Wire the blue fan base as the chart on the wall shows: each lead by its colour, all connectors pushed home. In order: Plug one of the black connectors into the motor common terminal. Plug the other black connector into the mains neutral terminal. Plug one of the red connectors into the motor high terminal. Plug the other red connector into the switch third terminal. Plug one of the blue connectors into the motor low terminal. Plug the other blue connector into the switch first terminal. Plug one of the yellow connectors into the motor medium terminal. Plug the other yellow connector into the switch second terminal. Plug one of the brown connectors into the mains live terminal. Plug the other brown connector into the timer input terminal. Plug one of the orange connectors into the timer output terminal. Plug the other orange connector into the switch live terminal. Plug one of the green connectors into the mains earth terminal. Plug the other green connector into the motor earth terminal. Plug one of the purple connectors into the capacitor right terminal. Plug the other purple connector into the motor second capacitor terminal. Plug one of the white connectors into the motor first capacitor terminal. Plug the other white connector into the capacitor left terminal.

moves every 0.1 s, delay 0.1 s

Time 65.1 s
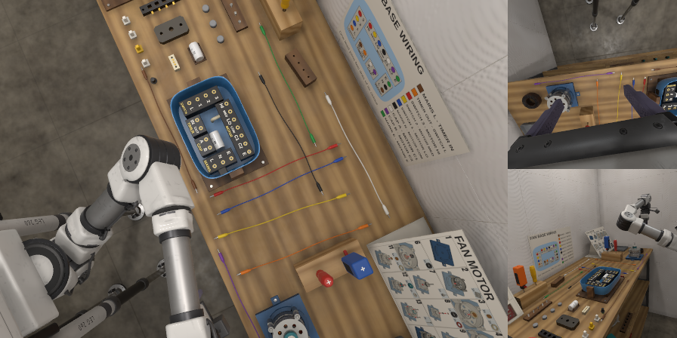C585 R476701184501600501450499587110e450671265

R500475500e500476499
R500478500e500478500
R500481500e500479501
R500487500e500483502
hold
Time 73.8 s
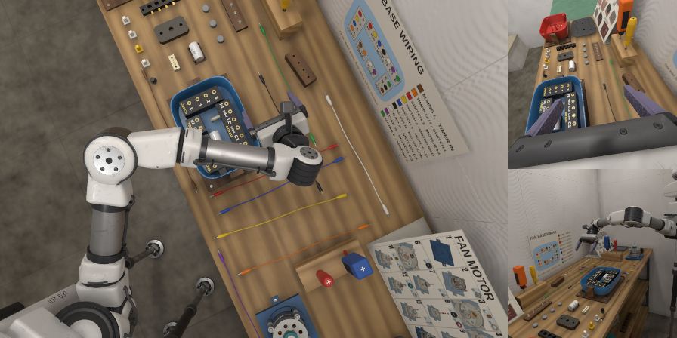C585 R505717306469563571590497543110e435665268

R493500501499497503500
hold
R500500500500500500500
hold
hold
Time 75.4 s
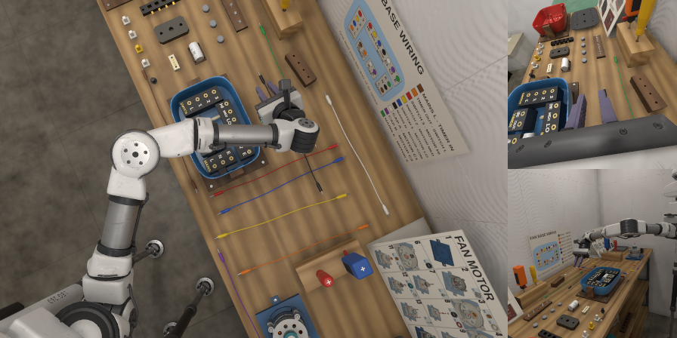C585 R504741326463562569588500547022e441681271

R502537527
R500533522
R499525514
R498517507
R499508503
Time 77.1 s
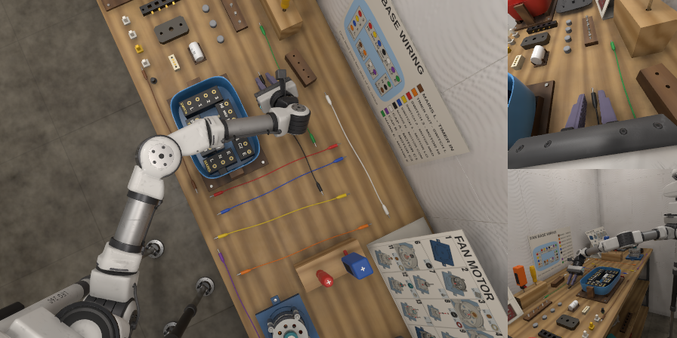C585 R504767340464563568589500546022e446699271

R499508503e501501499
R499507502
R499505501
hold
hold
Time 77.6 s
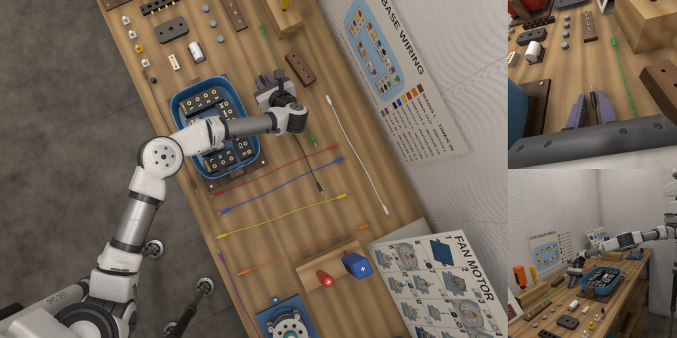C585 R504769341464564568589500546022e447700271

R500502500499500500477
hold
hold
hold
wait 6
R500495500
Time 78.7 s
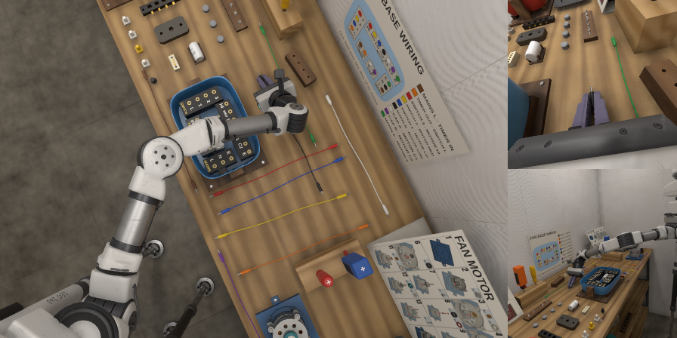C585 R504769341464564568589500546008e447700271

R500487499499499500500
R498478496496497497500
R496476492491494495500
R494477488487492492500
R494480485485491491500
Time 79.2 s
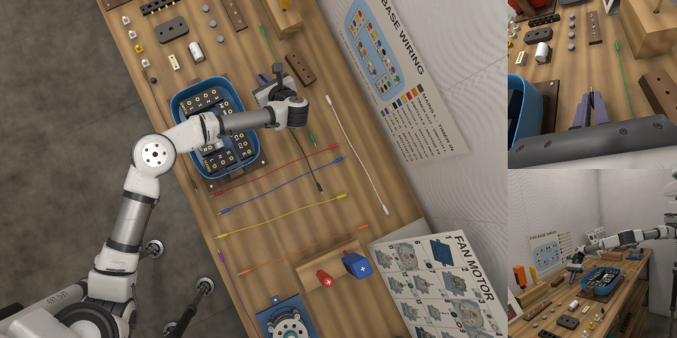C585 R502760338464573558585500552008e443695272

R492481484485490490500
R492481483485490490500e484491503
R492483482485490489500e482492503
R492483482485490488500e481492503
R492483482486490488500
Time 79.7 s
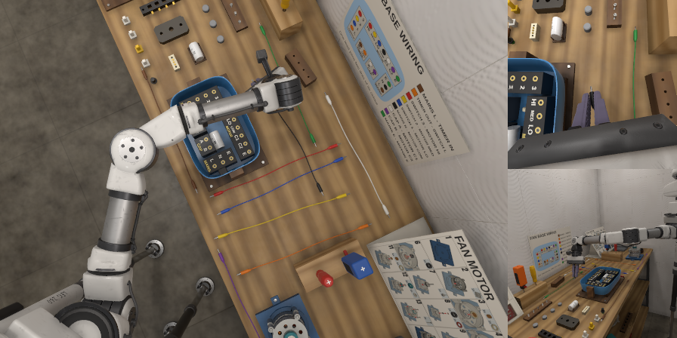C585 R499751329472591532575500566008e434690273

R491483482486490487500
R492483481487491487500
R491484482487490487500
R492483482488490486500
R492484482488490486500
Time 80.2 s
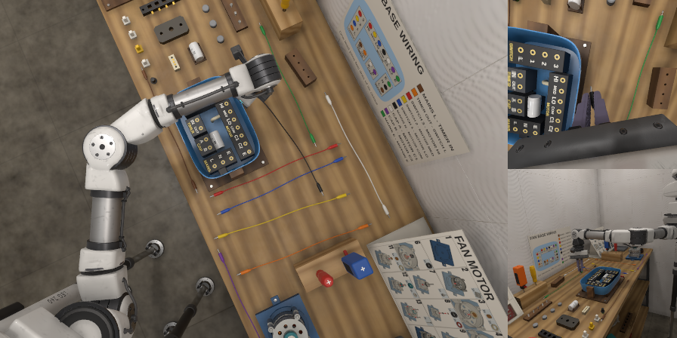C585 R494743320491599508563500578008e420691274

R492483481488491485500
R492483482489491485500e467508497
R491483482490490485500e466508496
R491484481490490484500e465512495
R491485480490490484500e463517492
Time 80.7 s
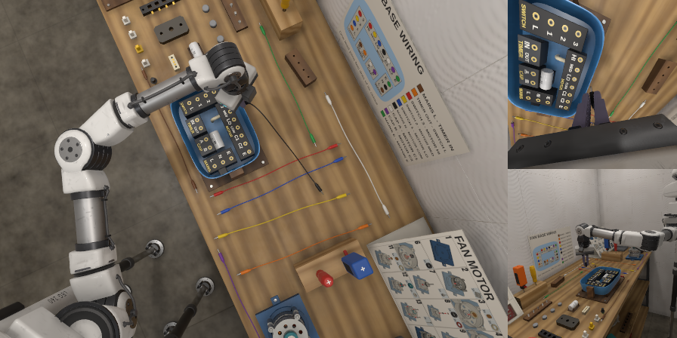C585 R491735311514599492551500586008e407694273

R491488480491490483500e462520490
R491496480492491484500
R491504481492491483500
R493514485493491483500
R496521492494490483500
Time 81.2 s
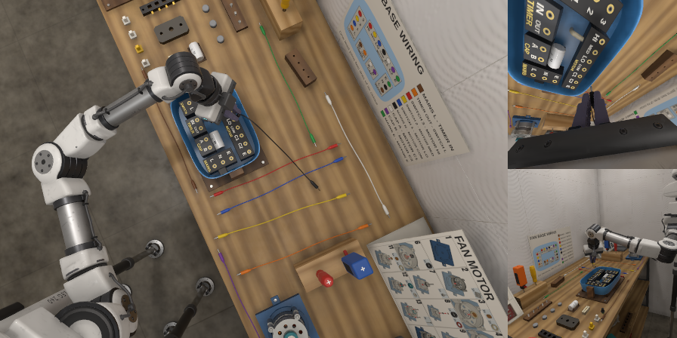C585 R486733301544588483536500593008e389705268

R498526497495492486500
R499527499496494489500
R500523499498497493500e492523488
R500517500
R500509500
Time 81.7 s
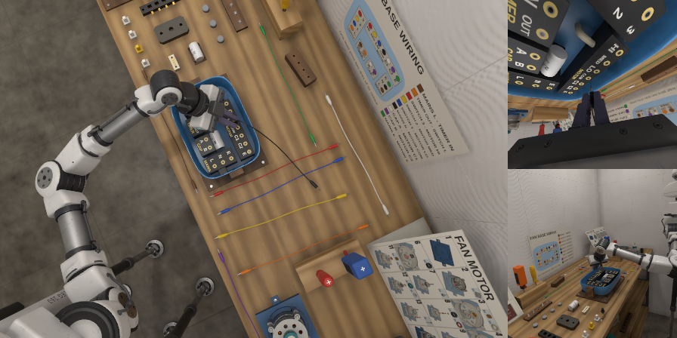C585 R486744299562576484526500597008e380725259

hold
hold
hold
hold
hold
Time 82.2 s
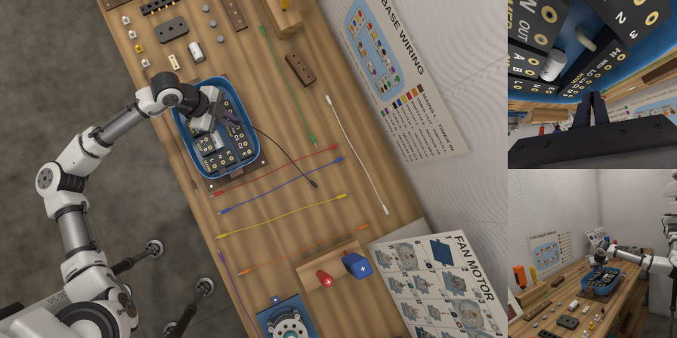C585 R486746299562576484526500597008e379726259

hold
hold
hold
R500503499
R501505497
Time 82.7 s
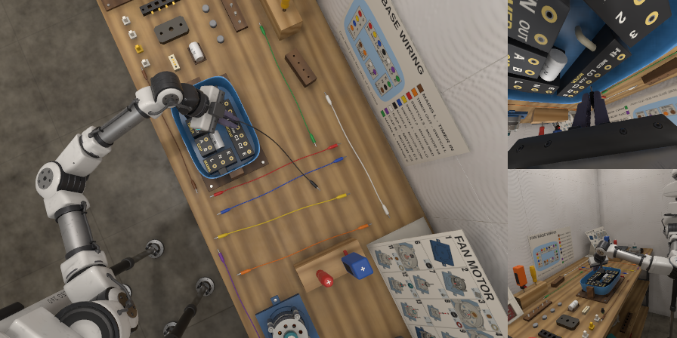C585 R486746299562577484526500597008e379726258

R501507497
R500507499
R500508500
R500508500
hold
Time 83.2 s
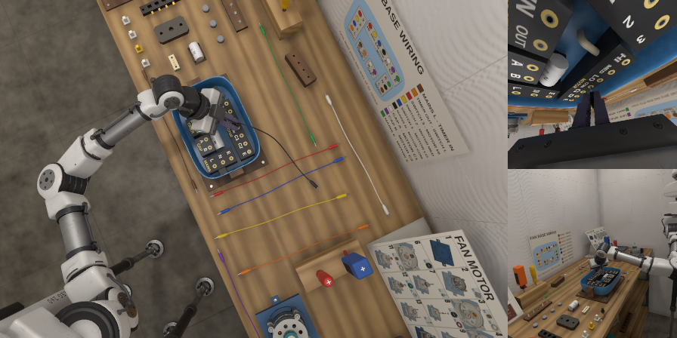C585 R486749299563576483526500597008e379728258

R500503500
R500503500500500501500
hold
hold
R500509500
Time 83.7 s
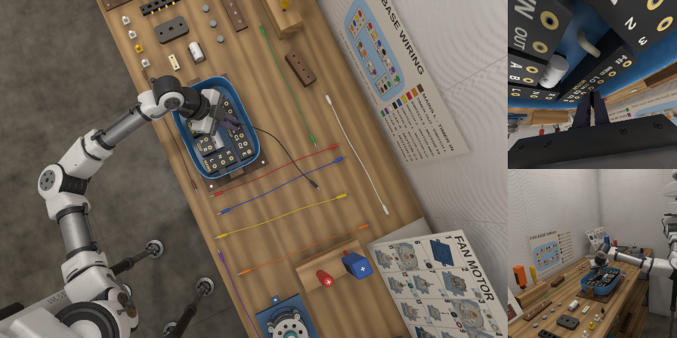C585 R486750299563576484525500597008e379728257

R500514500
R500517500
R500518500
R500518500
R500513500
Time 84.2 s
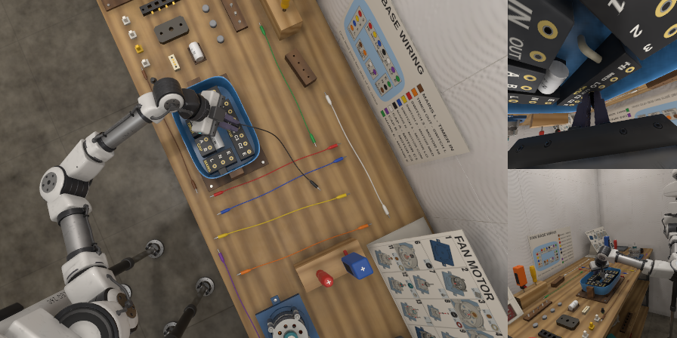C585 R486752299564575484525499597008e379731256

R500507500e499495502
R500500500e500492504
R500499500e501493504
R500499500500500501500e500496502
hold
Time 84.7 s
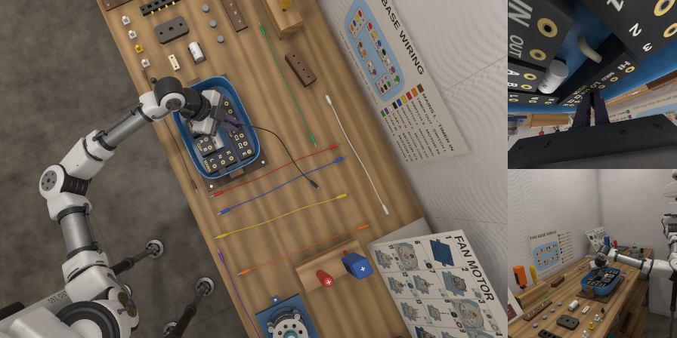C585 R486752299562576483526500597008e379729257

hold
hold
R499499500500500500510
R499500500500500500508
hold
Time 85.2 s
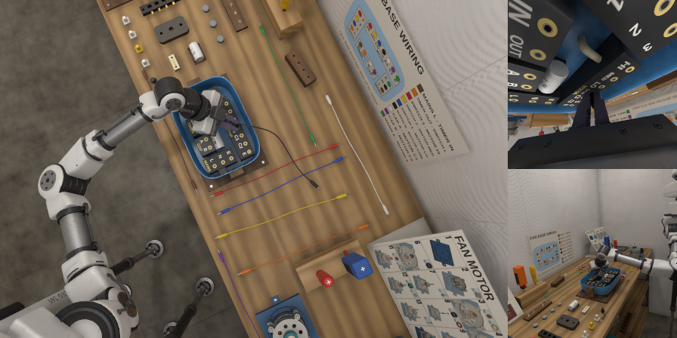C585 R486752299562576484526500597008e379729257

hold
hold
hold
hold
hold
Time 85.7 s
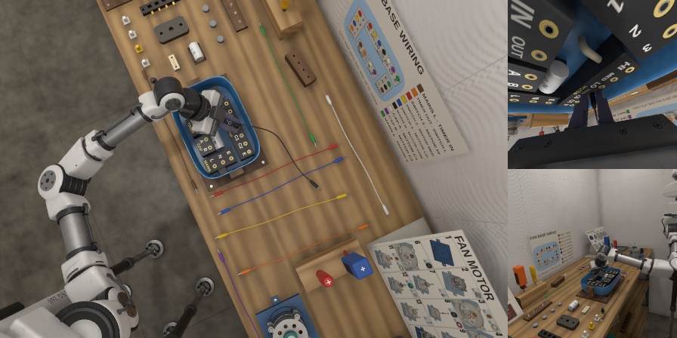C585 R486752299562576484526500597016e379729257

hold
hold
hold
hold
hold
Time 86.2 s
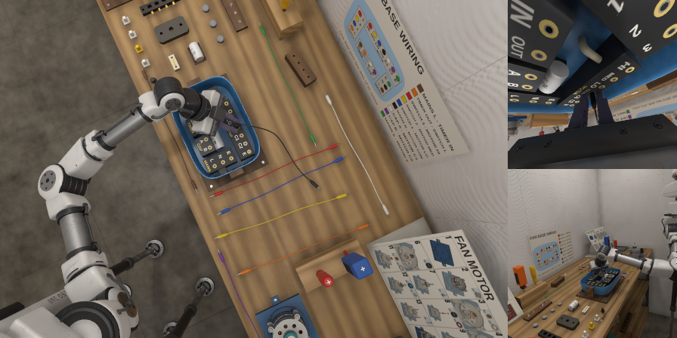C585 R486752299562576484526500597016e379729257

R497496502
R493491503500499501500
R489485503500496502500
R489482502501493504500
R493480501501489507500
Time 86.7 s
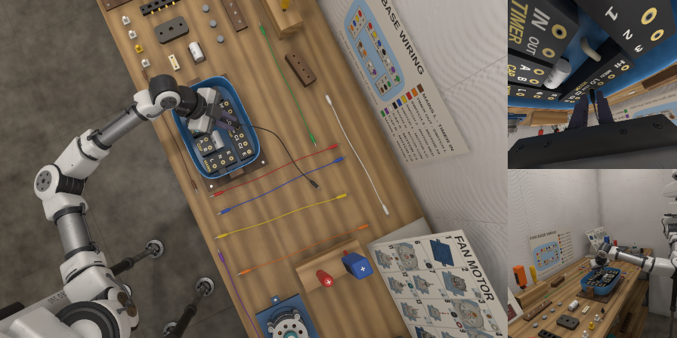C585 R482747300561578487521500598016e376726257

R497479500501486510510
R501478498501484511500
R503478497501483511500e501464510
R506478496500483511500
R507480495499483511500
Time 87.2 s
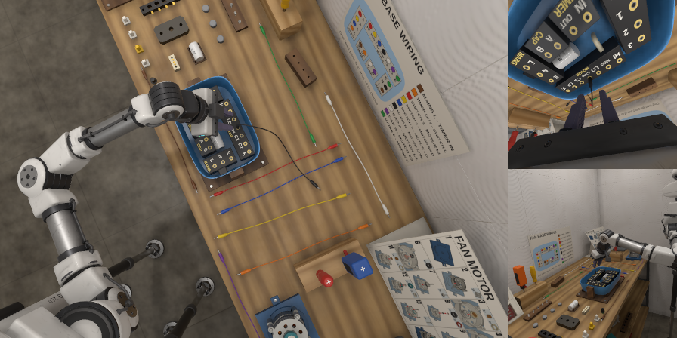C585 R482738299549587502496500600026e376714260

R511483493498483511500
R513486492497483511500
R516490490497483511500
R517495489496483510500
R518500488496483510500e533477512
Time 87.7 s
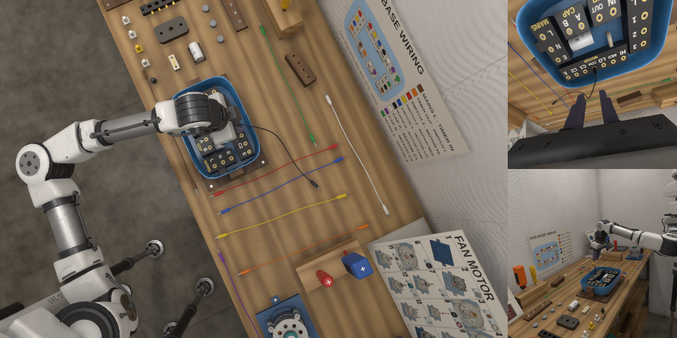C585 R489730295528596511464500593026e388696268

R518503488495483510500e532478510
R518505488494483510500
R518507489493482510500
R518508489493483509500
R517510489493483508500
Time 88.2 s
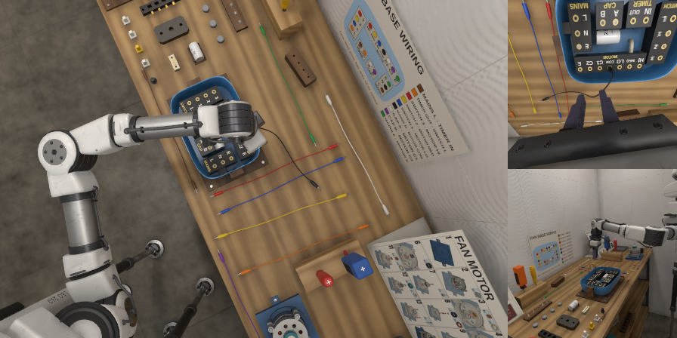C585 R497732290510599507440500580026e402689272

R516510489493483508500
R516510489492483508500
R517510489491483508500e532501502
R517510489491483507500e530501501
R516510489491483506500
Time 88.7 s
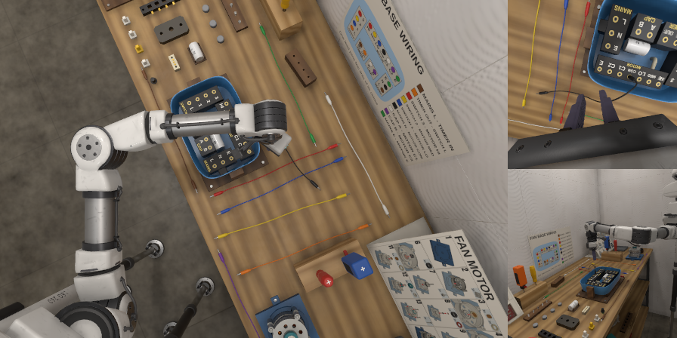C585 R506738284495600493417500556026e422688274

R516510489491483505500
R516510490490483505500
R517510489490483504500
R516510489489483504500
R516510490489483503500
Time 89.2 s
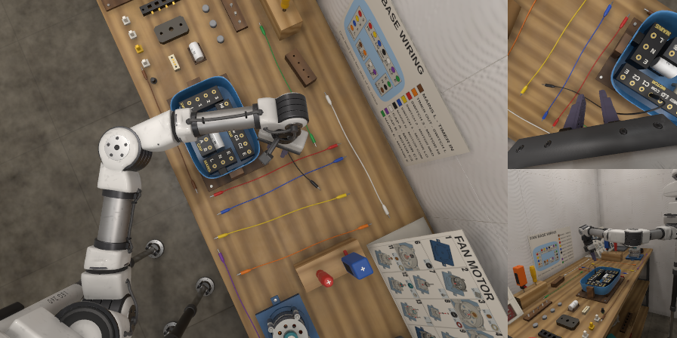C585 R515743279492596474404500529026e432694274

R516510490489483502500e513511499
R517510489490483502500
R516510489489483501500
R516510490489483500500
R516510490489483500500
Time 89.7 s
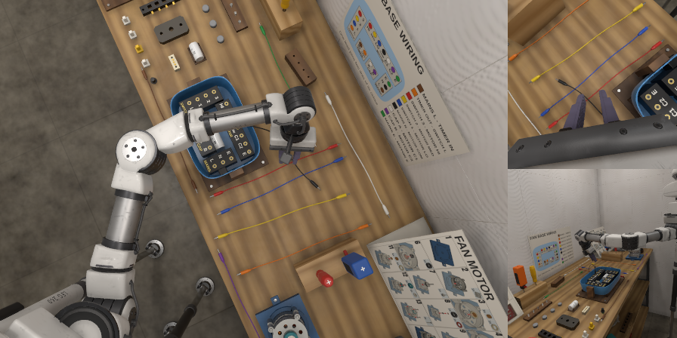C585 R522747274499590456400500503026e437699273

R516509490489483499500
R516510490489482498500
R516510490489482498500e493517499
R516510490489483497500e492517499
R516510490490483497500
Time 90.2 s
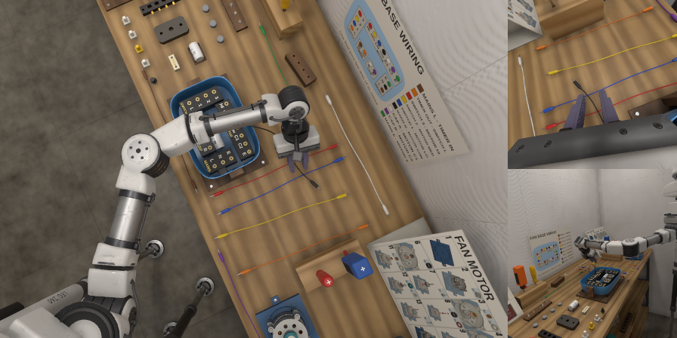C585 R530752269516580442404499473026e437708272

R516510490490483496500
R516511490490483495500
R515512490490483494500
R514513490491484494500
R513514491494487496500
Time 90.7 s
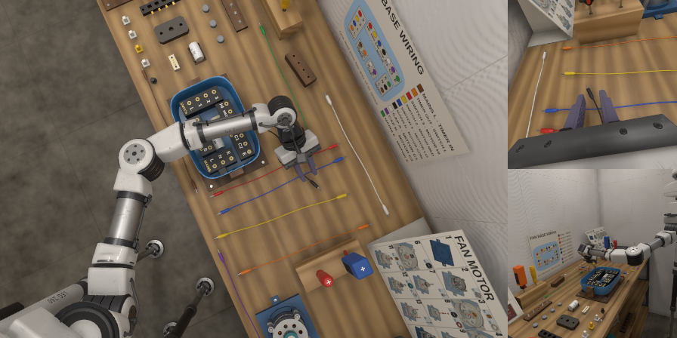C585 R538757264540567438416500446026e431719271

R512515491496492497500e495514496
R509515493498496499500
R505513495
R502508498
R500503499
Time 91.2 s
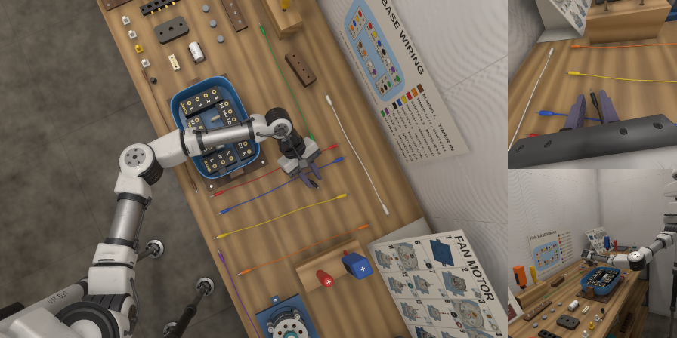C585 R543764260548563439422499438026e429726269

hold
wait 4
R502506499499500499500
R503511497498500498500
R504514496498500497500
R503511497498500498500
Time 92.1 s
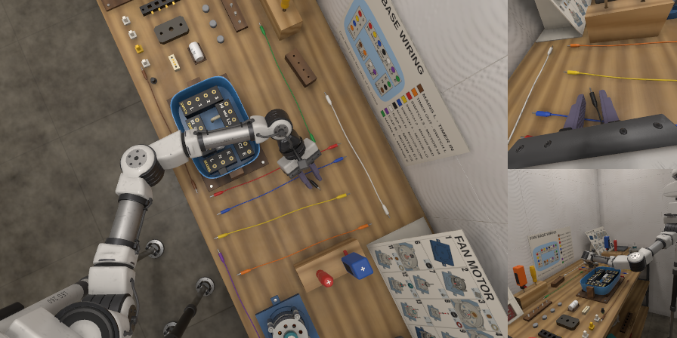C585 R543767260549561438422500438026e429729268

R502509497
R501506498
R501506498500500500500
R501506498500500500474
hold
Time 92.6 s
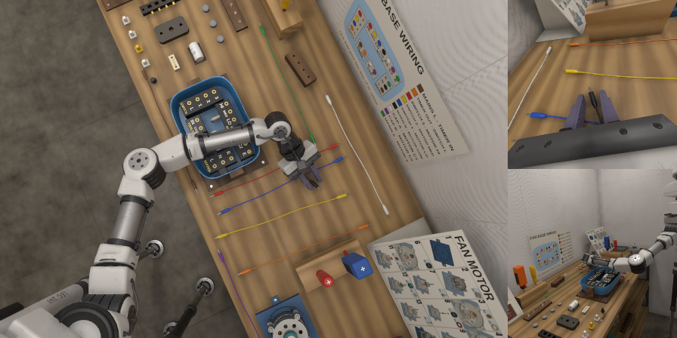C585 R544769259551559437422500438026e430732267

hold
hold
hold
hold
hold
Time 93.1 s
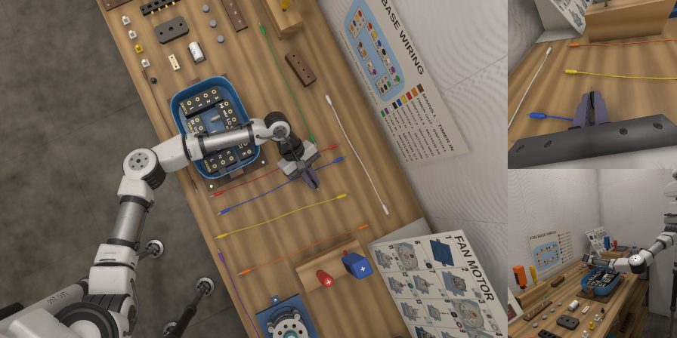C585 R544769259551558437422500438008e429732267

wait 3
R501496500
R499486500
R492476502503500502500e488483507
R482474505506499504500e483474511
R476476507511499508500e480466512
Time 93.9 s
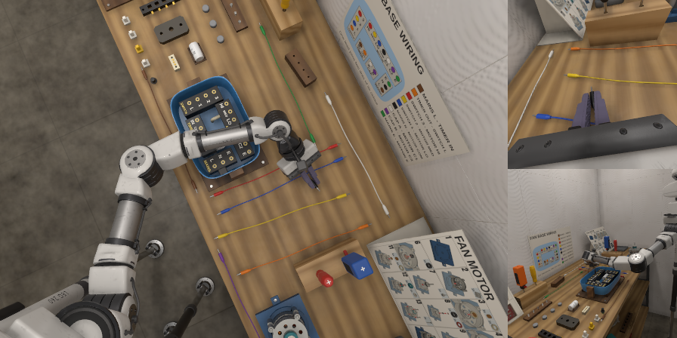C585 R542763259550561439422501437008e428729268

R473480507514499511500e481463511
R471482506515499513500e483459510
R470484506515499513500
R470485507515499513500
R470486507516498513500
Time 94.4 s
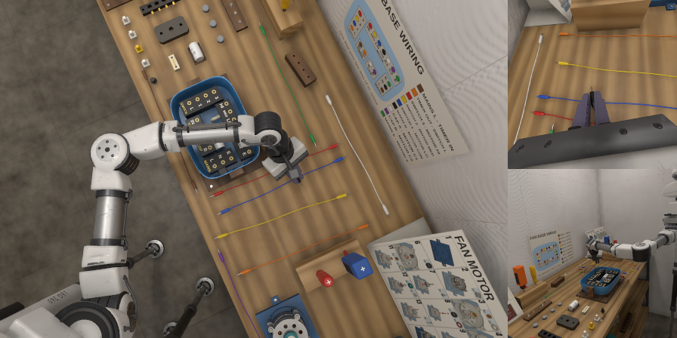C585 R528754262537582457423501436008e418711273

R469486507516498514500
R469486507515499514500e494458500
R470485507515499514500e494457498
R470486507515499514500e496458496
R470486506515498514500
